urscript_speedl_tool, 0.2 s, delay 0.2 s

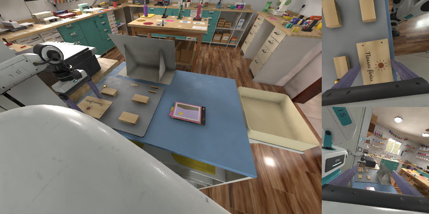R 386 21 92, -82 7 57, 55 -16 82, 128. L -363 422 373, 9 100 -3, -29 0 -96, 115. Base. Head 34 50. Camera 471, 0 76 65, 100 0 0

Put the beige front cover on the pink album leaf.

speedl(in_tool([0.000, 0.000, 0.000, 0.00, 0.00, 0.00]), a=5) # right
rq_move(0) # right
speedl(in_tool([0.198, -0.055, -0.020, 0.00, 0.00, 0.00]), a=5) # left
rq_move(41) # left
set_base([0.000, 0.000, 0.00])
set_head([0.00, 0.00])
